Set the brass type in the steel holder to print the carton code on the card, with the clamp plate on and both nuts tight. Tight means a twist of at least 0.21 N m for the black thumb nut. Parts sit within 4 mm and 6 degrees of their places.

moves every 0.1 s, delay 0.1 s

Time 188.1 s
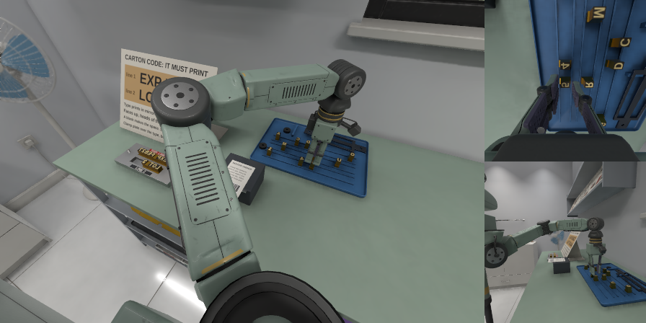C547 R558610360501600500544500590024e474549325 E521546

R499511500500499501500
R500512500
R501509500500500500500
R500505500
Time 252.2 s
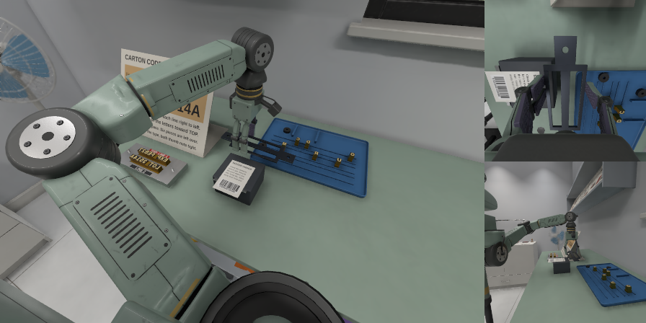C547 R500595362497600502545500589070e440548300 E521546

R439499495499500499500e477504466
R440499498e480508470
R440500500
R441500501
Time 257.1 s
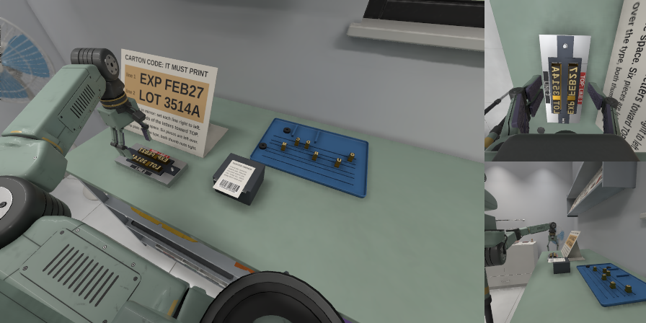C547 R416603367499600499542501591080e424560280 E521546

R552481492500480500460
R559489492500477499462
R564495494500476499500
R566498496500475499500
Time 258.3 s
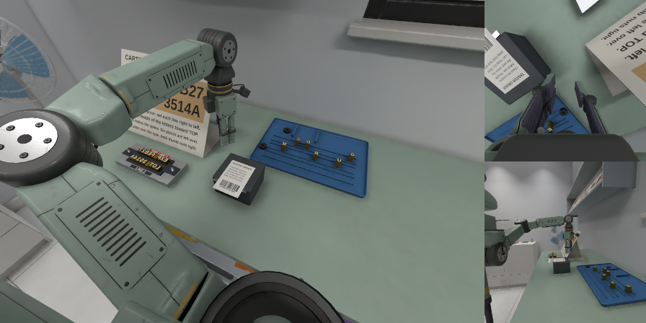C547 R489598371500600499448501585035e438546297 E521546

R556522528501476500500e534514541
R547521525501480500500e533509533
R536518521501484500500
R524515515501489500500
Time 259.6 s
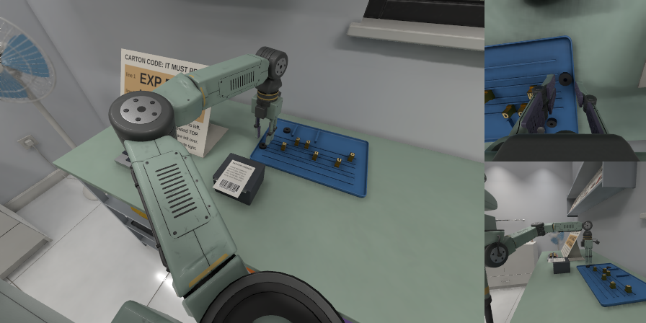C547 R519611386501600500415500552035e458552318 E521546

R501501499500469500500
R501501500500464500500
R501501500500463500500
R501501500500464500500
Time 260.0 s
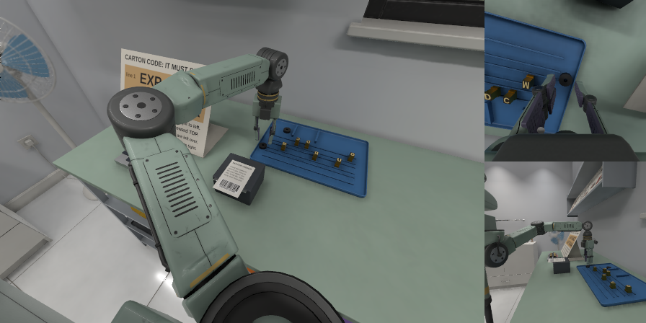C547 R519611386500600500401500514035e459550318 E521546

R501501499500463500500e499505502
R501501499499463500500
R500502500499462500500
R500501500500463500500
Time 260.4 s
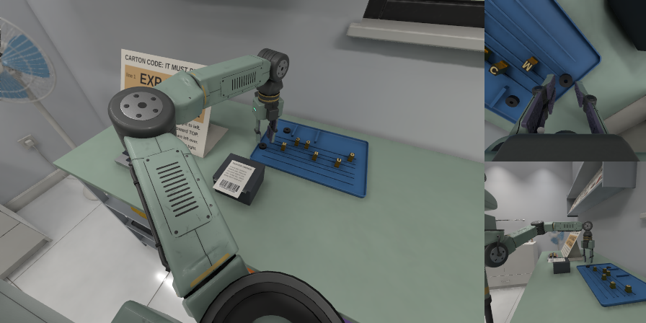C547 R520612386500600500408500462035e459550318 E521546

R501501499500464500500e501496499
R501501499500473500500e499503500
R500501500500484500500e497511502
R500505500500492500500
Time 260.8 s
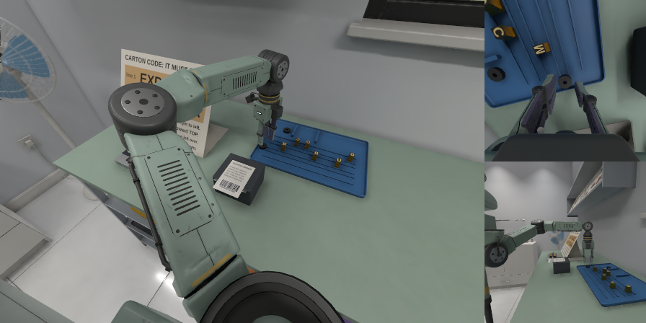C547 R520612385500600500436500424035e460549318 E521546

R500509500
R500512500
R500513500
R500512500
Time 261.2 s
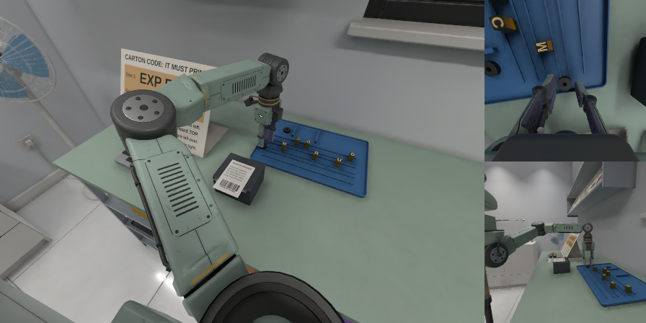C547 R520615385500600500441500419035e459552319 E521546

R500509500
R500505500
R500503500500500500484
hold
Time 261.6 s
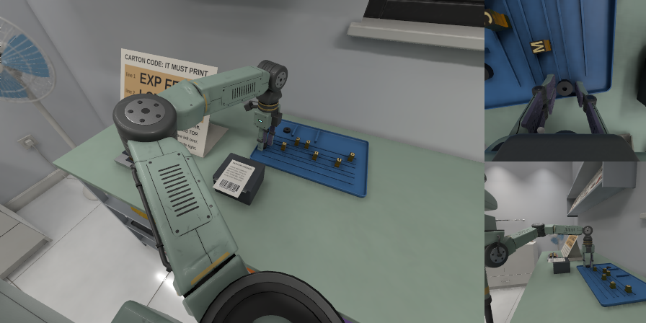C547 R520619385500600500441500419035e459553319 E521546

hold
hold
hold
hold
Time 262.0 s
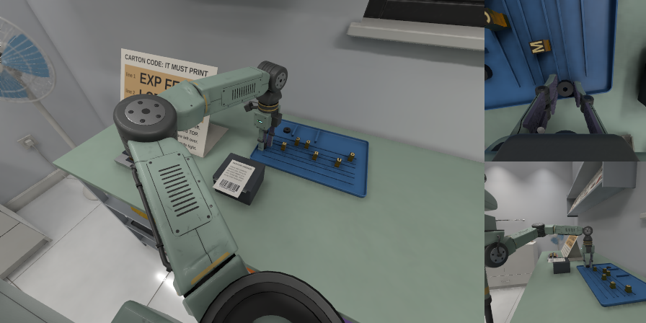C547 R520619385500600500441500419027e459554319 E521546

R500497500
R500486500
R500474500
R500468500
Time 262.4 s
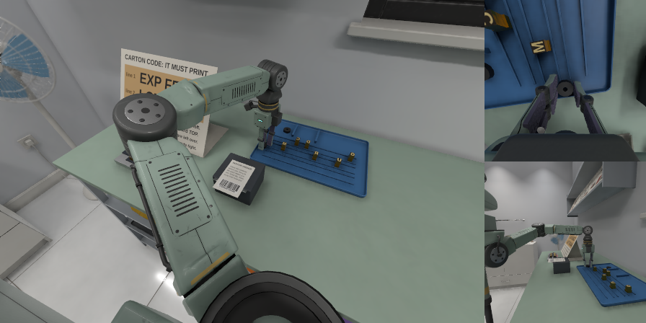C547 R520617385500600500441500419027e459553319 E521546

R498469500500499500500
R493472497500497500500
R484476493500493500500e490492490
R471480487500487500500e477501484
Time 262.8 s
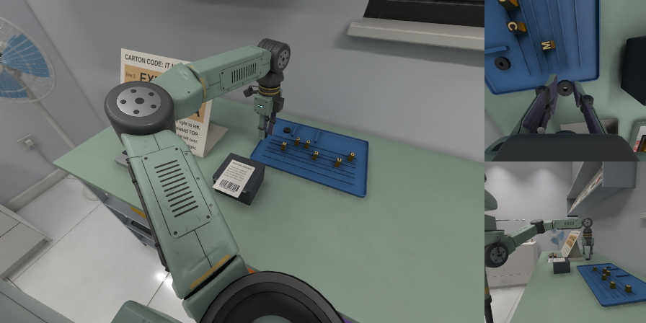C547 R519605385500600500443500418027e459547317 E521546

R458485482499481500500e468502476
R448491478499477500500e465497468
R442494476499474500500
R440499474499472500500
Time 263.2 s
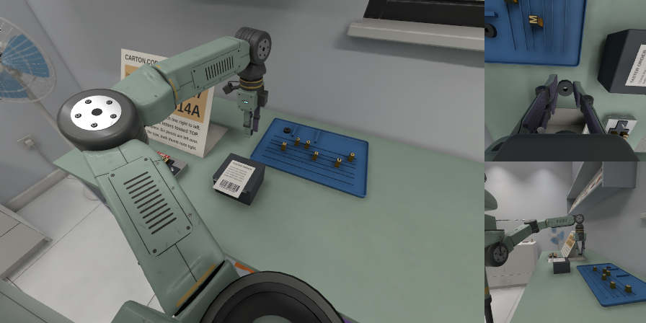C547 R503598378500600501464501407027e447546307 E521546

R440504474499472500500
R441509475499473500500e468511460
R441512475500473500500e470518461
R439515474500473500500e473515458
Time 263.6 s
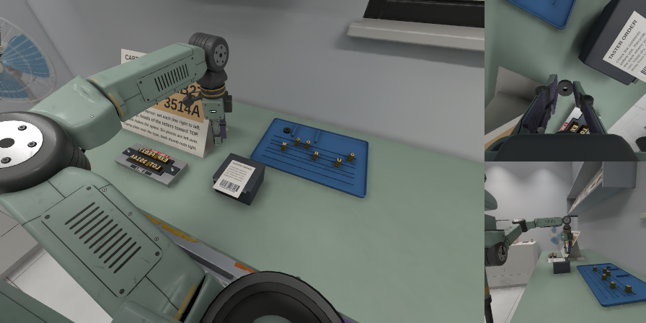C547 R478599368500600500503500400027e433546289 E521546

R441516474499474501500e480507459
R449516478499477501500
R457516482499480500500
R469513487500485500500
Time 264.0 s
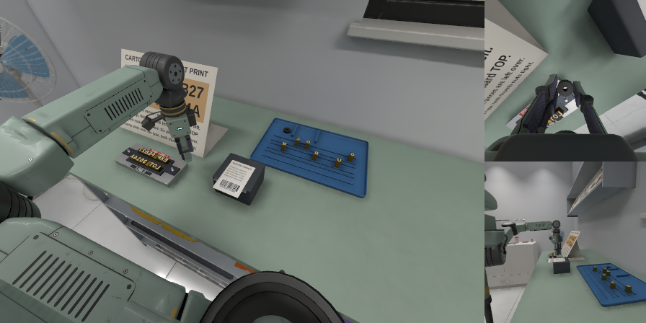C547 R454606357500600500540500408027e424551272 E521546

R478510491500490500500
R489506495500495501500
R496502499
hold
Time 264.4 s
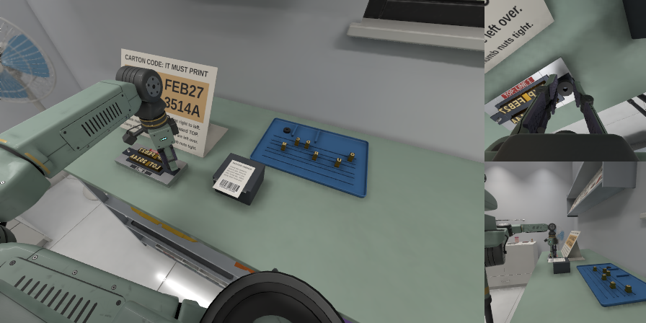C547 R444610353500600500554500416027e422552265 E521546

hold
hold
R500501499
R501503499
R500504499
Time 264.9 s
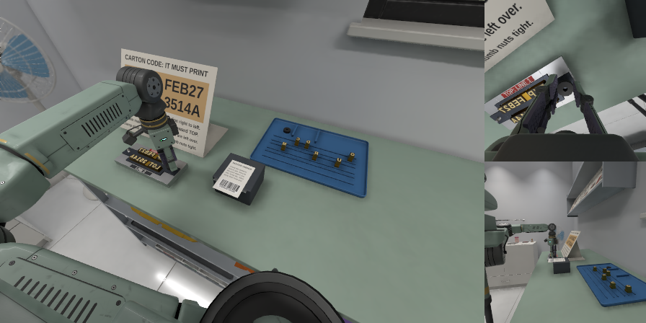C547 R444610353500600500554500416027e422552265 E521546

R500504500
R500504500
R501504500
R500503500
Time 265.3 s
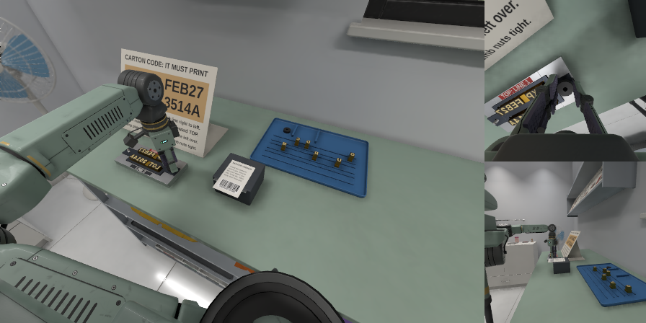C547 R444612353500600500554500416027e421553265 E521546

R500502500
R500501500
hold
hold
R500501500500513500500
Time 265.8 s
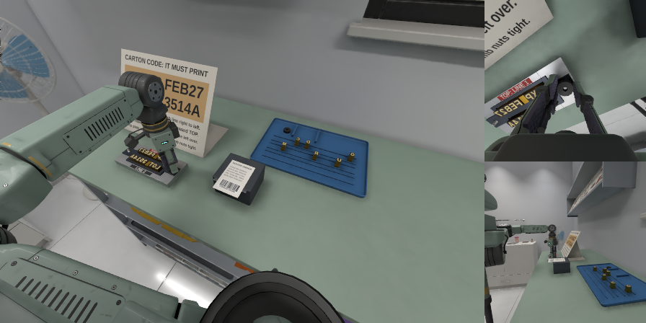C547 R444613353500600500554500416027e421553265 E521546

R500500499500528500500
R500500499500543500500
R500500498500554500500
R500500498500559500500
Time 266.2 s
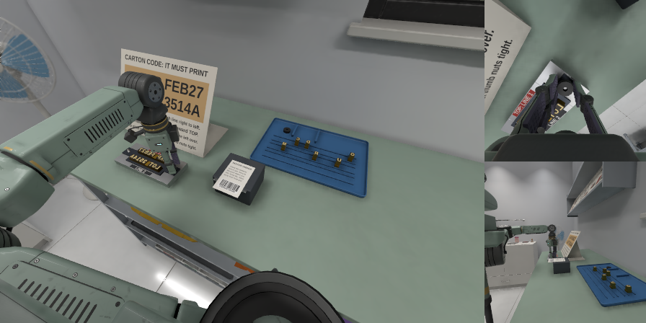C547 R445613353500600500511500401027e421555265 E521546

R499500498500560500500e496516500
R499500499500560500500
R499500499500561500500
R498500499500561500500
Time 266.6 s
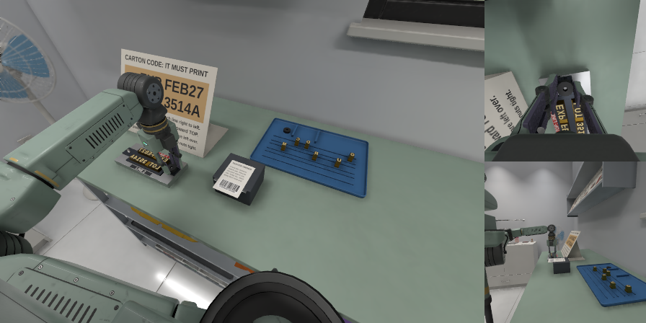C547 R444613352500600500432500427027e419561265 E521546

R498500500500560500500
R498500500500560500500
R498500500500560500500
R498500501500561500500
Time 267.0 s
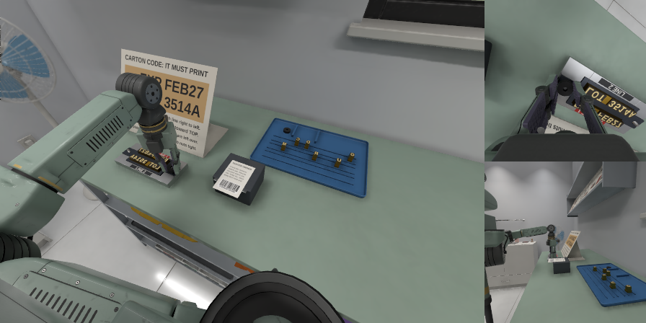C547 R444613351500600500400500505027e418565266 E521546

R499500501500559500500e501496501
R499500502500561500500
R499501502500561500500
R500501502501560500500
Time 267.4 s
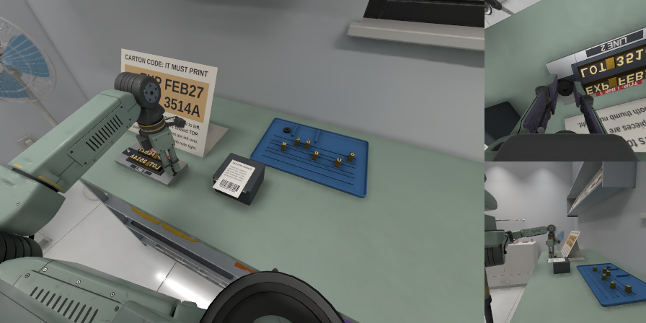C547 R443613352500600500439500579027e418565266 E521546

R500501502501560500500
R501500502500560500500e501492500
R501500502500561500500
R501501502500562500500
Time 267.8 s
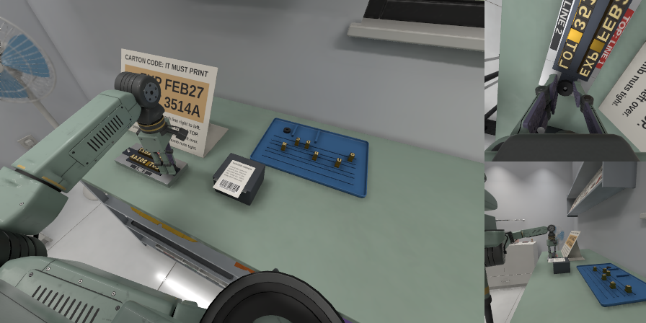C547 R443613353500600500520500598027e418567267 E521546

R502500501500562500500
R502500501500560500500
R502501501500558500500
R502500500500550500500
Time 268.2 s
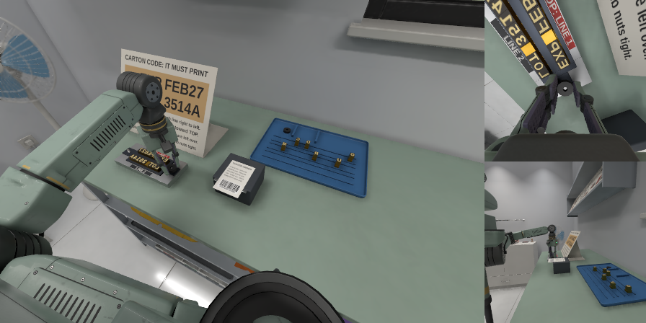C547 R443613353500600500588500548027e419568268 E521546

R501500500500538500500
R501500500500521500500
hold
hold
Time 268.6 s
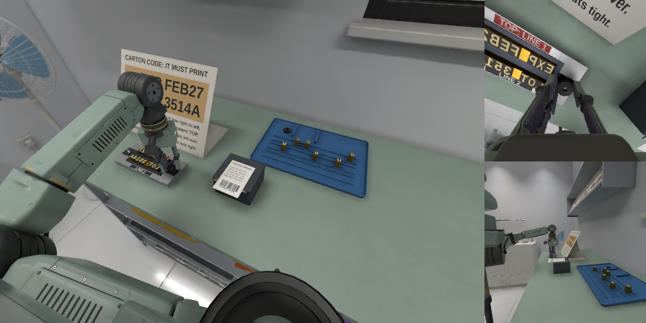C547 R444613353500600500600500505027e418570268 E521546

hold
R500500500500501500510
R500500500500501500508
hold
hold
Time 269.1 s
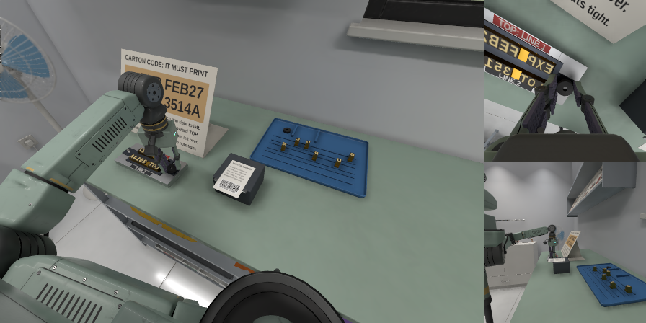C547 R444613353500600500600500504031e418570268 E521546

R499498500
R500495500
R500494500500493500500e502484499
R500496500500480500500e502477495
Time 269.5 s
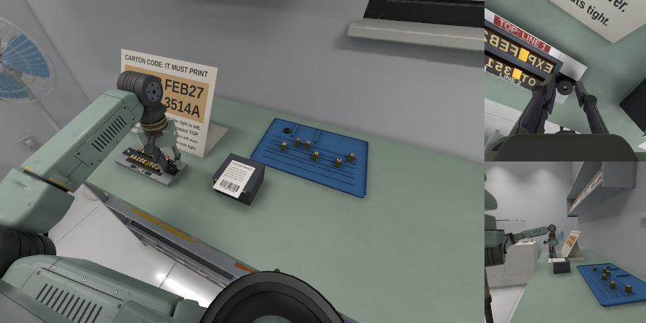C547 R444612353500600500600500504035e418570268 E521546

R499499500500465500500e502481495
R500500500500451499500
R500501500500442499500
R500499499500440500500
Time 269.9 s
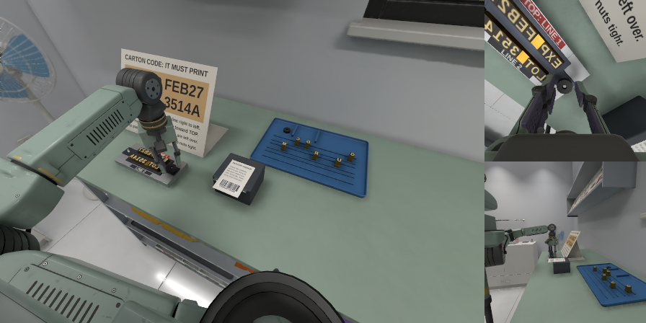C547 R444611353500600500588500548035e419562267 E521546

R500500499500439500500
R500500500500439500500
R500500500500440500500
R500500499500440500500e501494498
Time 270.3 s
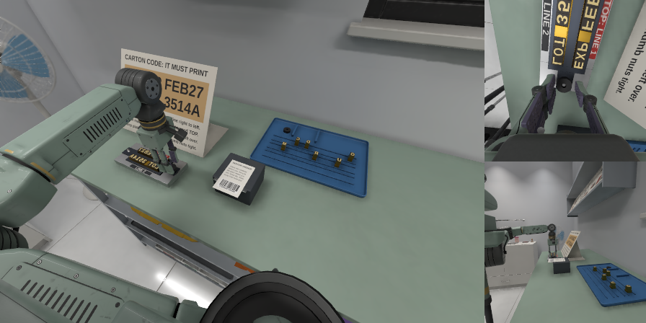C547 R444611353500600500520500598035e420557266 E521546

R500500499500440500500
R500500500500439500500
R500500500500439500500
R500500500500440500500
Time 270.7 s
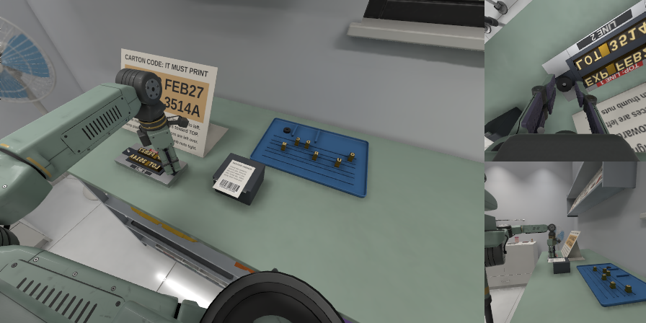C547 R444611353500600500438500578035e421553265 E521546

R500500499500440500500
R500500500500440500500e502493498
R500500499500439500500e497507499
R500500500500440500500
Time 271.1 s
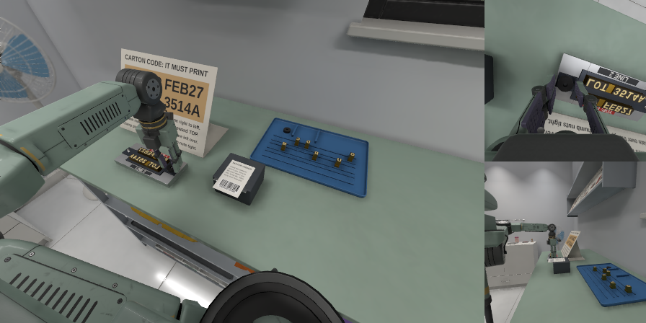C547 R444611353500600500400500503035e423548265 E521546

R500500500500439500500e499502499
R500499500500440500500e499502499
R500501499500440500500
R500500499500440500500e499502499
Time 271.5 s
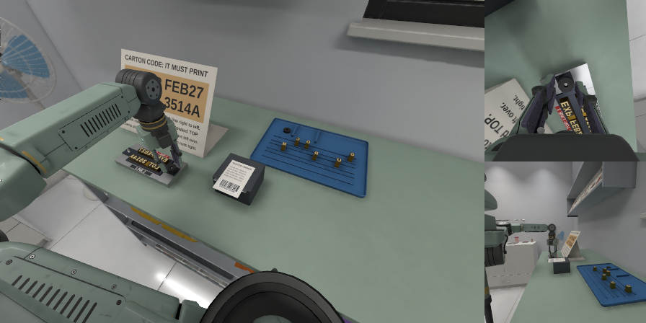C547 R444611353500600500433500425035e422550265 E521546

R500500499500439500500e499503499
R500501500500439500500
R500500500500445500500e500501501
R500499500500456500500
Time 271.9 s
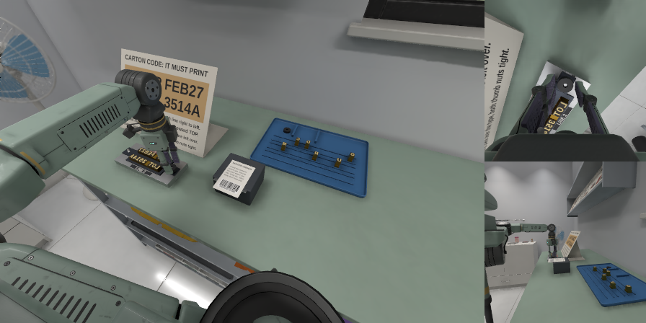C547 R444612352500600500514500401035e422549264 E521546

R500503500500471499500
R500506500500486500500
R500506500500496500483e498506500
Re498506500
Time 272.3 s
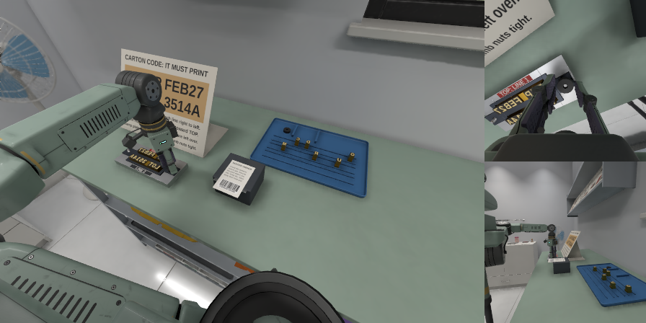C547 R444612352500600500556500417035e422549264 E521546

R500501500
hold
hold
hold
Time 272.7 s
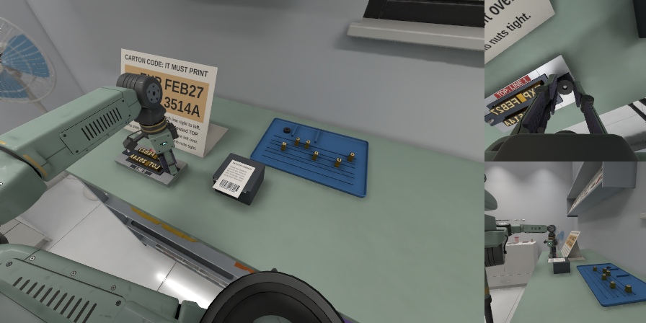C547 R444613352500600500557500418028e422551264 E521546

R500500500500508500500
R500500500500520500500
R500500500500536500500
R500500500500550500500
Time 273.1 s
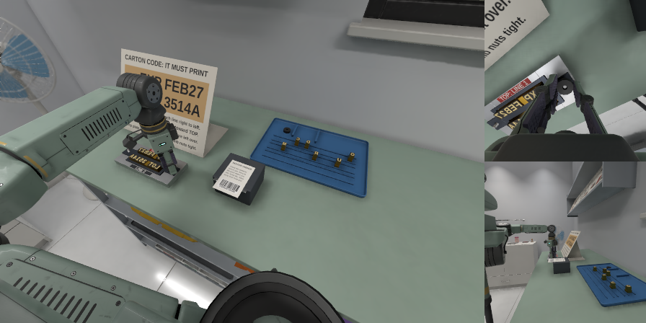C547 R444613352500600500546500411027e421552264 E521546

R500500500500558500500
R500500500500560500500
R500500500500560500500
R500500500500560500500
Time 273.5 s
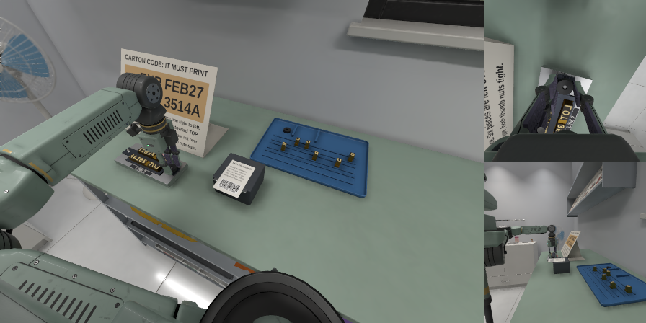C547 R444613352500600500470500405027e420557265 E521546

R500500500500561500500
R500500500500560500500
R500500500500561500500
R500500500500561500500
